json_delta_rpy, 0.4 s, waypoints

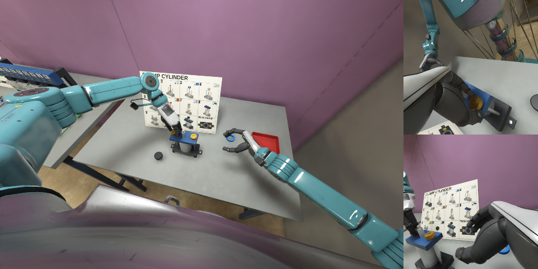R 426 -7 154, 2 87 -50, 98 9 19, 46, tips 15 16 124, 21 77 125, 4 77 125. L 428 231 142, 1 -1 -100, 41 91 0, 19, tips 15 -23 124, 15 -71 125, 6 -43 74. Base. Head 14 54. Camera 103 18 633, 57 14 -81, 25 -97 0

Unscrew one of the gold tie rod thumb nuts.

{"right": {"position": {"x": -0.2, "y": -0.1, "z": 0.2}, "rotation": {"roll": 0.0, "pitch": 0.0, "yaw": 0.1}, "thumb": {"thumb_x": 0.0, "thumb_y": -0.3, "thumb_z": 0.1}, "index": {"index_x": 0.0, "index_y": 0.3, "index_z": 0.1}, "middle": {"middle_x": 0.0, "middle_y": -0.3, "middle_z": 0.7}}, "left": {"position": {"x": -1.1, "y": -0.3, "z": 0.5}, "rotation": {"roll": 0.8, "pitch": 0.4, "yaw": -52.2}, "grip": 0.20, "thumb": {"thumb_x": -0.2, "thumb_y": 0.2, "thumb_z": 0.0}, "index": {"index_x": -0.1, "index_y": 0.3, "index_z": 0.0}, "middle": {"middle_x": 0.0, "middle_y": -0.5, "middle_z": 0.5}}}
